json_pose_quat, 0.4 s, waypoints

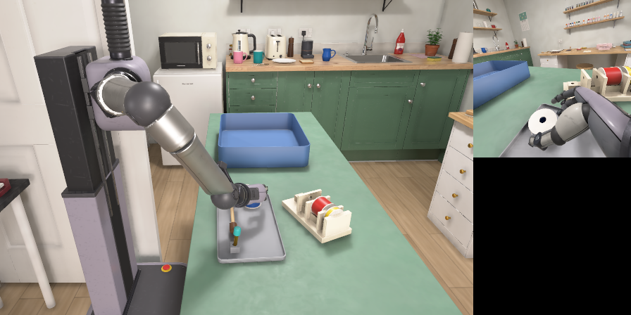R 441 -182 57, -10 81 -57, 99 13 0, 46, tips 12 -1 104, 12 79 106, 5 37 63, -8 34 56. Base. Camera 385 -1049 583, 1 90 -43, 100 -2 -1
{"arm": {"position": [0.441, -0.182, 0.057], "rotation": [0.346, -0.585, -0.666, -0.307], "gripper": 0.046, "thumb": [0.012, -0.001, 0.104], "index": [0.012, 0.079, 0.106], "middle": [0.005, 0.037, 0.063], "ring": [-0.008, 0.034, 0.056]}, "base": [0.000, 0.000, 0.000]}

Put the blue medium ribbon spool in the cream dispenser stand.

{"arm": {"position": [0.444, -0.177, 0.030], "rotation": [0.346, -0.586, -0.666, -0.306], "middle": [0.005, 0.037, 0.062]}}
